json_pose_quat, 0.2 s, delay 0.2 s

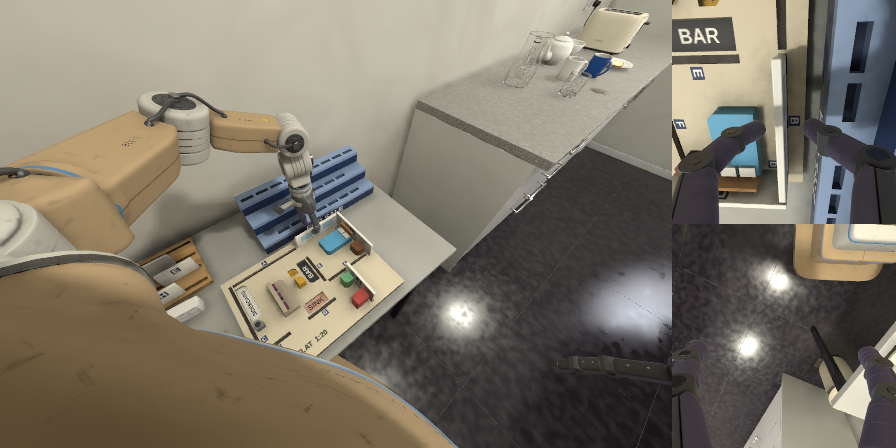R 281 -302 280, 0 0 -100, 0 100 0, 126, tips 0 -74 146, 0 74 147. L 437 324 84, -1 -7 -100, 38 92 -6, 31, tips 0 24 146, 0 -24 146. Base. Head 29 52. Camera 85 36 663, 54 30 -79, 48 -88 0
{"right": {"position": [0.281, -0.302, 0.280], "rotation": [0.001, 0.000, -1.000, 0.001], "gripper": 0.126, "thumb": [0.000, -0.074, 0.146], "index": [0.000, 0.074, 0.147]}, "left": {"position": [0.437, 0.324, 0.084], "rotation": [0.003, 0.196, 0.980, -0.033], "gripper": 0.031, "thumb": [0.000, 0.024, 0.146], "index": [0.000, -0.024, 0.146]}, "base": [0.000, 0.000, 0.000], "head": [0.498, 0.902]}

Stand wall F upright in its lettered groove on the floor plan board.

{"left": {"position": [0.382, 0.368, 0.099], "rotation": [0.013, 0.037, 0.999, -0.028]}, "head": [0.495, 0.903]}
